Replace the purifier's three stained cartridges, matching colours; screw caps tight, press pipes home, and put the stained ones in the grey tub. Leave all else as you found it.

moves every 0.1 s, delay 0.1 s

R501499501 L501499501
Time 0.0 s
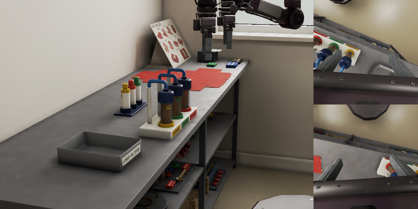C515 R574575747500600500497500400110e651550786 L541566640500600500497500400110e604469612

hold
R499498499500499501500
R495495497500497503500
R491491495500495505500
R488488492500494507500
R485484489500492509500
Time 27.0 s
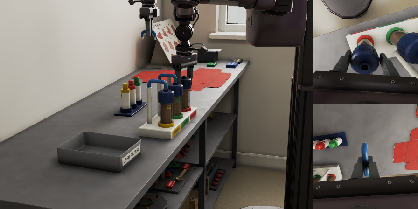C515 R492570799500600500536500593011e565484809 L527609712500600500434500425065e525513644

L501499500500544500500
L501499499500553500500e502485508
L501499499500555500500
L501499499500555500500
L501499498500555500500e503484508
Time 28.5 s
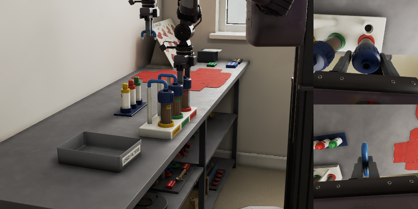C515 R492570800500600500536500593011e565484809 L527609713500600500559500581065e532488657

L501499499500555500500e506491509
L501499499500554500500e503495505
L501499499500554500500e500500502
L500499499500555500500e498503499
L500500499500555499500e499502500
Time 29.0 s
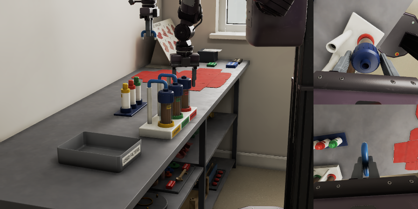C515 R492570800500600500536500593011e565484809 L527609713499600500599500489065e534485660

L501500499500554499500e499502500
L501499499500555500500e499501500
L501499499501555500500e500501501
L501499499501555500500e500501501
L501499499500551500500
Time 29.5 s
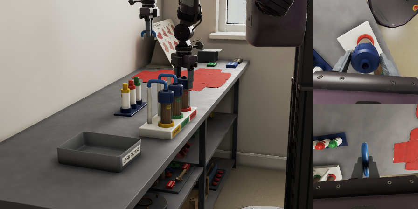C515 R492570800500600500536500593011e565484809 L527609713500600500541500409065e534485659

L501499499500532500500
hold
hold
L501500499500500500483
hold
hold
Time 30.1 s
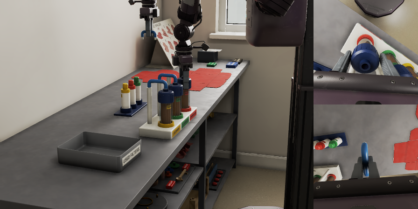C515 R492570800500600500536500593011e565484809 L527609713500600500513500401065e536484661

hold
L501499498500496501500
L501499498500476501500
L501499498500455500500
L501499498500447500500
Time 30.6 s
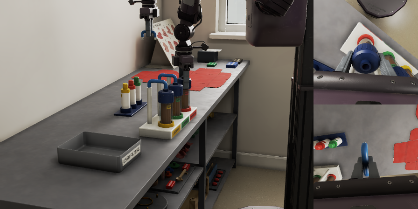C515 R492570800500600500536500593011e565484809 L527609713500600500537500407057e534486659

L501499498500445500500
L501499498500445500500
L501499498500445500500
L501499498500445500500
L501499498500445500500
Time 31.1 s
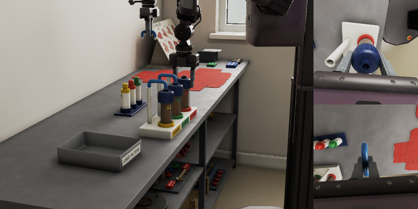C515 R492570800500600500536500593011e565484809 L527609713500600500599500486057e529496652

L501499498500446500500
L501499498500445500500e496515494
L501499498500445500500
L501499498500445500500
L501499498500445500500
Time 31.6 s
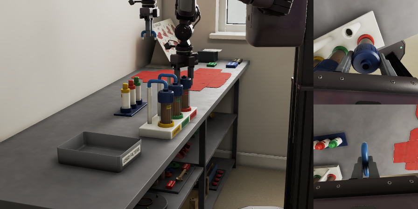C515 R492570800500600500536500593011e565484809 L527609713500600500562500578057e526505647

L501499498500445500500
L501499498500446500500e498513497
L501499498500445500500e499508499
L501499498500445500500e500501501
L501499498500445500500e500500501
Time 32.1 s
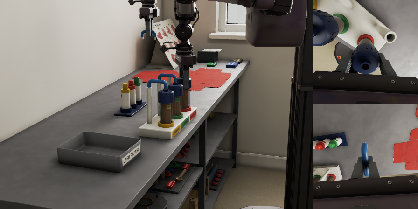C515 R492570800500600500536500593011e565484809 L527609713500600500463500593057e525510645

L501499498500445500500e500500501
L501499498500445500500
L501499497500446500500e500500501
L501499497500445500500e500499501
L501499497500445500500e500498501
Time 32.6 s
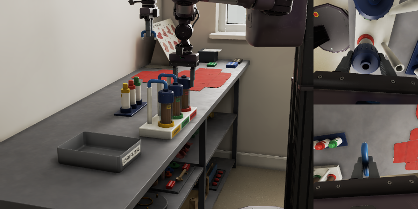C515 R492570800500600500536500593011e565484809 L527609713500600500401500515057e525511645

L501499497500445500500e500501501
L501499498500446500500e501497504
L501499498500449500510e500500501
L501499498500468500508
L501499497500489500500
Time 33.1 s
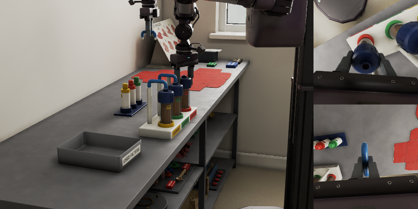C515 R492570800500600500536500593011e565484809 L527608713500600500433500426057e525511645

hold
hold
hold
hold
hold
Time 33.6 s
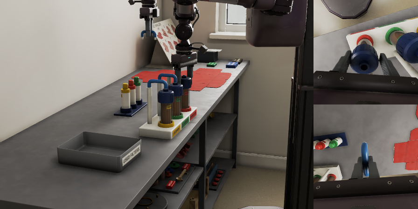C515 R492570799500600500536500593011e565484809 L527608712500600500436500423065e525511644

hold
L501499500500523500500
L501499499500547500500e502486507
L501500499500554500500
L501500499500554500500
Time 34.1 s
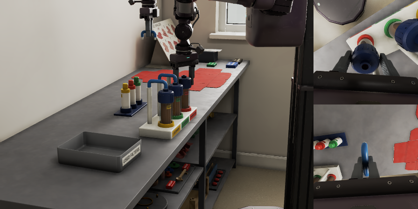C515 R492570800500600500536500593011e565484809 L527608713500600500409500459065e526506646

L501499499500555500500e503484507
L501499499500555500500
L502499499500555500500e504485509
L501499499500555500500
L501499499501555500500e506483510
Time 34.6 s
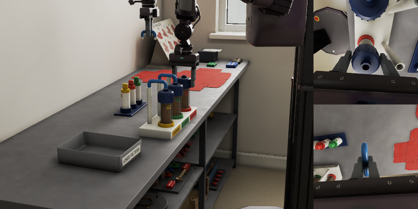C515 R492570800500600500536500593011e565484809 L527608713500600499419500559065e528498650

L501499499501555500500
L501499499500554500500
L501500499500555500500e507486513
L501500499500555500500
L501499499500555500500
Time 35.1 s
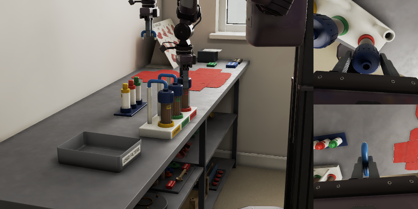C515 R492570800500600500536500593011e565484809 L527609713500600500511500599065e532489657

L501499499501555500500e509486513
L501499499501554500500e506492507
L501499499500554500500e500501501
L501499499500555500500e500501501
L500499499501555500500e500500501
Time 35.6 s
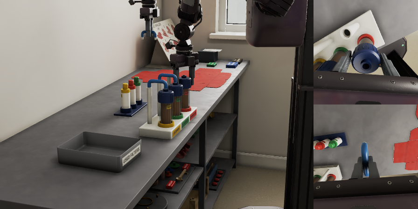C515 R492570800500600500536500593011e565484809 L527608713500600499591500541065e535485660

L501500499500555500500e498502500
L501500499500555500500e500501502
L501499499500555500500e500501501
L501499499500554500500e499502499
L501500499500554500500e500500502
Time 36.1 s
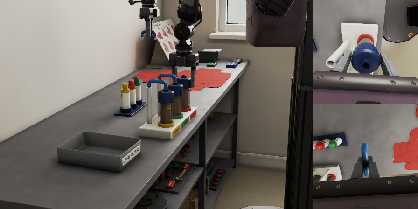C515 R492570800500600500536500593011e565484809 L527608713500600500581500441065e535485660

L501500499500555500500
L501499499500551500500
L501499499500532500500
hold
hold
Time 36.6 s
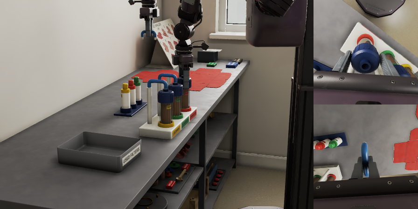C515 R492570800500600500536500593011e565484809 L527608713500600499513499401065e538481663

L501499498501500500484
hold
hold
hold
hold
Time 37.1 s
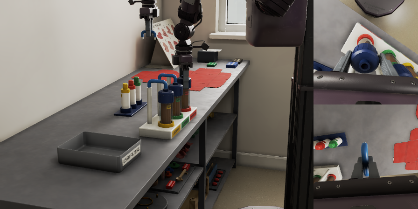C515 R492570800500600500536500593011e565484809 L527608713500600501513501401057e537481663

hold
L501500498499496500500
L501500498499476500500
L501499498499456500500
L501499498499447500500
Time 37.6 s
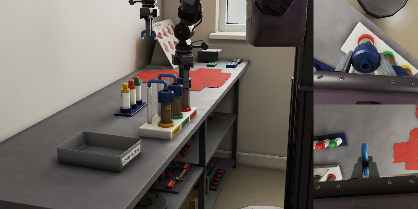C515 R492570800500600500536500593011e565484809 L527608713500600501537501407057e535484660

L501499498499445500500
L501499498500445499500
L501499498500445499500
L501499498500445499500e493515492
L501499498500445499500
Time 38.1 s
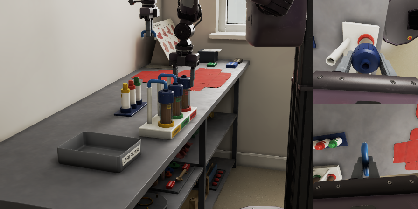C515 R492570800500600500536500593011e565484809 L527608713499600500599501486057e530492653

L501499498500445499500
L501499498500445499500
L501499498500446499500
L501499498501446499500e496516494
L501499498501445500500
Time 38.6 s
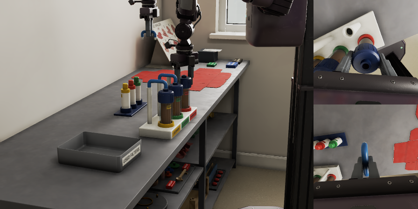C515 R492570800500600500536500593011e565484809 L527608713499600500563501578057e527501649

L500499498501445500500
L500499498501445500500
L500499498501445500500
L500499498501445500500e498514495
L500499498501445500500e500501500
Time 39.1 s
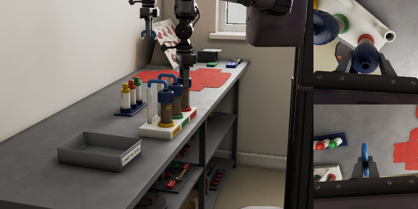C515 R492570800500600500536500593011e565484809 L527608713500600500464500593057e525510645

L500499498500445500500
L500500498500445501500e500501501
L500499497500445501500e500500500
L501499497500445501500e500499500
L501500497500445501500e500500502
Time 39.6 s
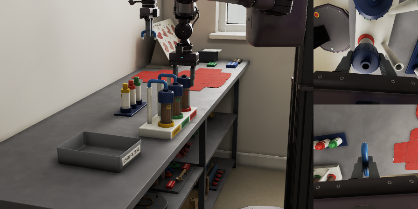C515 R492570800500600500536500593011e565484809 L527608713500600500401500515057e525510644

L501500497500445501500e500498502
L501499497499445501500e500498503
L501500497499449500510
L501500497499469500508
L501500497499489500500
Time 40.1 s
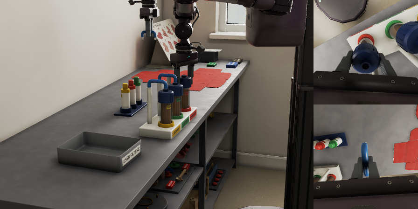C515 R492570800500600500536500593011e565484809 L527608713500600501432501426057e525512644

hold
hold
hold
hold
L501499500
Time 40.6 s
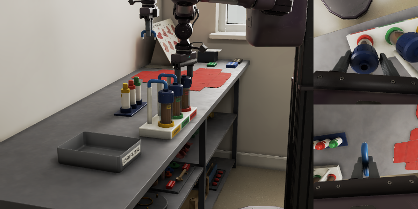C515 R492570799500600500536500593011e565484809 L527608712500600500436500423065e525512644

hold
hold
L501499499500523501500e501491504
L501499499500546500500
L502499499500554500500
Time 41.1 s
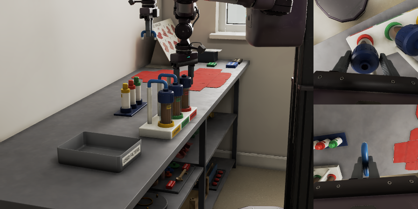C515 R492570800500600500536500593011e565484809 L527608713500600499413500450065e525508645

L501500499501555500500e503484507
L501499499500555500500
L501499499500555500500
L501499499500555500500
L501499499500555500500e505484509
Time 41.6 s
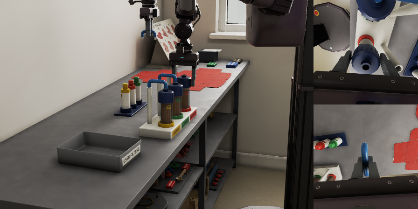C515 R492570800500600500536500593011e565484809 L527608713500600500413500550065e527500649

L501499499500555500500
L501499500501555500500
L501499499501554500500e506484510
L501500499500554500500
L501500499500555500500
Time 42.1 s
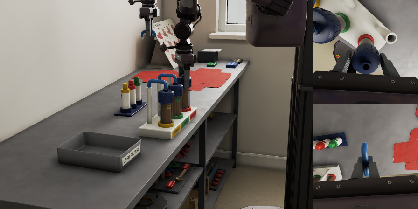C515 R492570800500600500536500593011e565484809 L527608713500600500500500600065e531491654

L501499499500555500500e509485513
L501499499500555500500
L501499499500554500500
L501499499501555500500e504495505
L501499499501555500500e500500500
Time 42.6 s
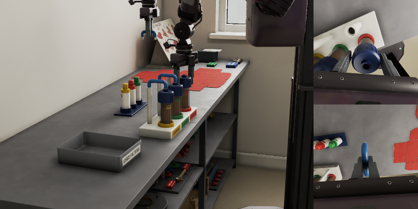C515 R492570800500600500536500593011e565484809 L527608713500600500587500550065e535484660

L501500498500554500500e499502501
L501500499500554500500e499502501
L501500499500555500500e499502501
L501499499500555500500e500501501
L501499499500555500500e500501501
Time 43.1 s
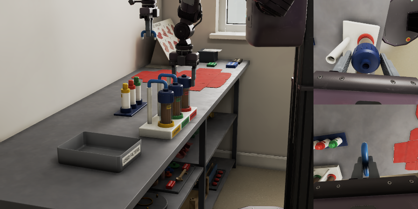C515 R492570800500600500536500593011e565484809 L527608713500600500587500450065e535484660

L501499499500555500500e499501501
L501499499500555500500e501499503
L501500499500551500500
L501500499500531500500
L501499499500511500500
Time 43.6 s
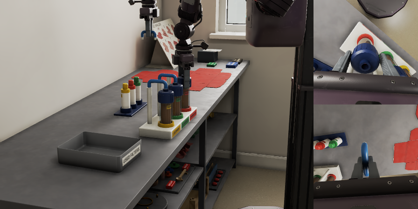C515 R492570800500600500536500593011e565484809 L527608713500600500515500401065e537482662

hold
L501499499500499500484
hold
hold
hold
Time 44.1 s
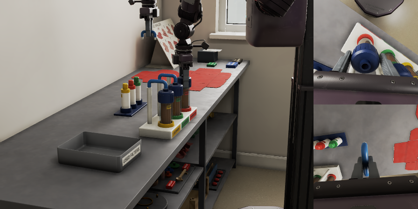C515 R492570800500600500536500593011e565484809 L527608713500600500514500401065e537482662

hold
hold
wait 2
L501497498500493500490
L501496498500482500500
L501495498500467500500
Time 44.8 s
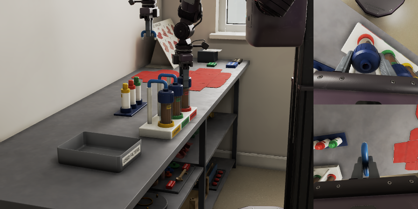C515 R492570800500600500536500593011e565484809 L527608713500600500522500402057e536483661

L501495498500453500500
L501495498500447500500
L501495498500446500500
L501495498500445500500
L501495498500445500500e493513491
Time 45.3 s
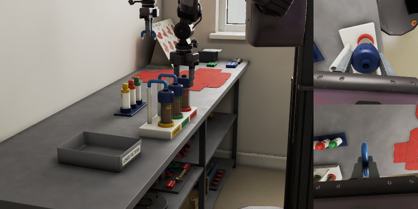C515 R492570800500600500536500593011e565484809 L527608713500600500590500456057e531491654

L501495499500446500500e494512492
L500495499500446500500e494514491
L500495498500445500500e495514491
L500495498500446500500
L500495498500446500500
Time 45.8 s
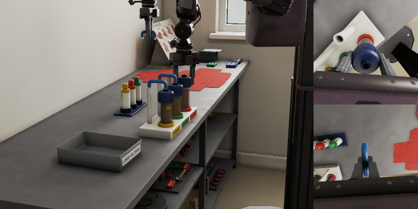C515 R492570800500600500536500593011e565484809 L527607713500600500584500554057e528498649

L500495498500446500500
L500495498500446500500
L500495498500446500500
L500495498500446500500e498511496
L500495498500446500500e498511496
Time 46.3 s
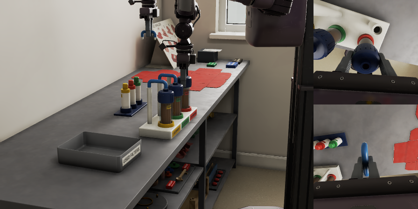C515 R492570800500600500536500593011e565484809 L527607713500600500497500600057e526507645

L500495498500446500500e500501501
L500495498500450500500e501498503
L500497498500470500500
L501499499500490500500
hold
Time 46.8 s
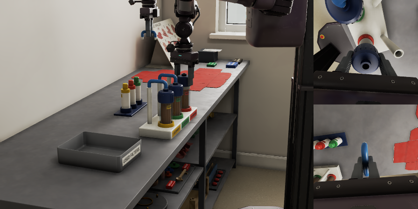C515 R492570799500600500536500593011e565484809 L527606712500600500427500569057e526508644

hold
L501493500
L501486499
L501477499500501500500e504478500
L498469498500504500500e507469501
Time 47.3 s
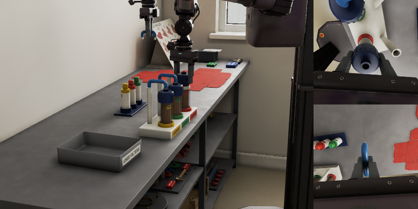C515 R492570800500600500536500593011e565484809 L527602713500600500427500569057e526503644

L488465495500508500500
L476467491500512500500
L464479488500513500500
L456493485500512500500
R501499499 L452500484500511500500
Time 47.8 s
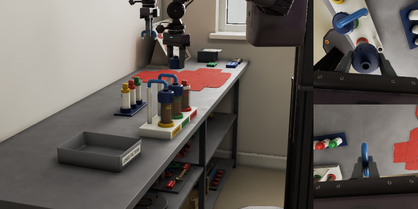C515 R492570800500600500536500593011e565484809 L514588709500600500442500581057e529494640

L452502484500510500500
L454503485500510501500e499501509
L454503485500511501500
L454506484500512501500
L457513485500512501500
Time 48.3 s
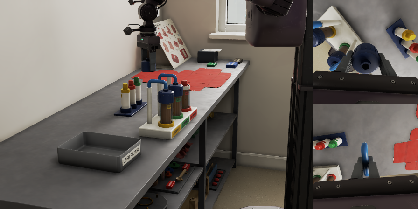C515 R492570800500600500536500593011e565484810 L487590701500600500459501591057e529495645

L465525488500513501500
L475537491500513500500
L488545495501512501500
L498548498501511501500e494539507
L502550499500511501500e496544509
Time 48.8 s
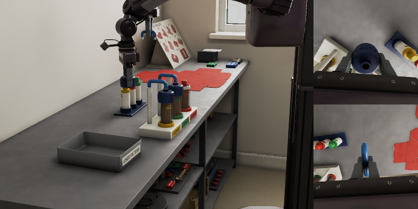C515 R492570800500600500536500593011e565484810 L472608697500600500482500598057e526510652

L502550499500511500500e499544513
L502547499500510500500e503540515
L502542499500509501500e504537515
L502533499500506501500e506531514
L503525499500503500500e507526514
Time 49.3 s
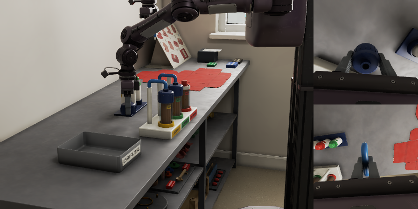C515 R492570800500600500536500593011e565484810 L472634697500600500501500600057e526530658

L502516499e506520512
L502511499e506515510
L502505498e505508507
Le503505505
L502500498500500501500
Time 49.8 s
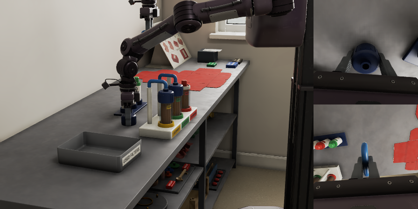C515 R492570800500600500536500593011e565484809 L472641697500600500502500600057e528535661

hold
hold
L502499499
hold
hold
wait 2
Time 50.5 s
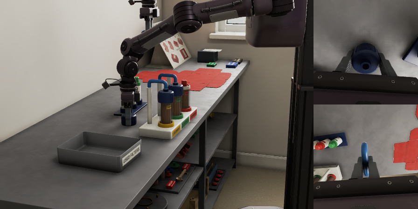C515 R492570800500600500536500593011e565484809 L472641697500600500502500600057e528535660

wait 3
L502498499500500500515
hold
hold
L502499498
hold
hold
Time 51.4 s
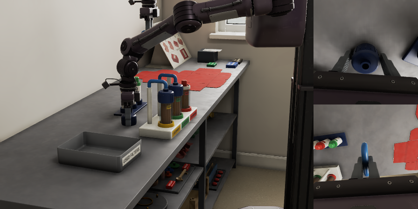C515 R492570800500600500536500593011e565484809 L472641697500600500502500600072e528535660

hold
L502496498
L502490498
L502480498
L502472498500500500470
L502463498501501501500
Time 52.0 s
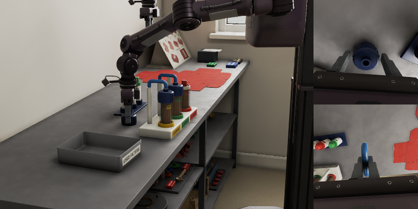C515 R492570800500600500536500593011e565484809 L472635697499600500502500600072e526529656

L501457500502503504500
L500451499502504506500
L500447499502505507500
L501446500502506507500
L503446501502506508500
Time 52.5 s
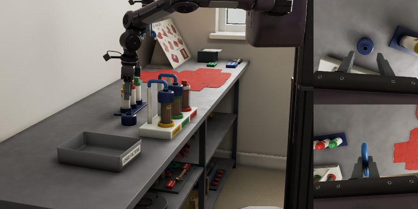C515 R492570800500600500536500593011e565484809 L471609697490599503509498600042e525511641

L512451503502506509500
L525459507502506510500e509474477
L538474511502506510500
L547490513502506509500
L551500514501506508500
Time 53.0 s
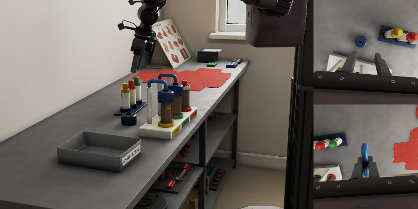C515 R492570800500600500536500593011e565484809 L484588701472596509522497598042e530500628

L551503514501505507500
L551504514501505507500e499497507
L551504514501505508500
L550503514501505508500
L547503513501505507500
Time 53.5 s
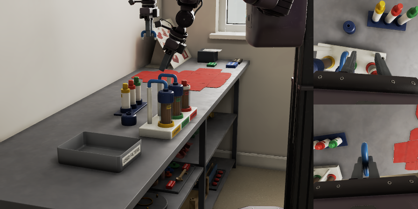C515 R492570800500600500536500593011e565484809 L512590709459590515532499595042e529498633

L537502510501504505500
L524501506501502503500e500493521
L513501502500501502500e502490515
hold
hold
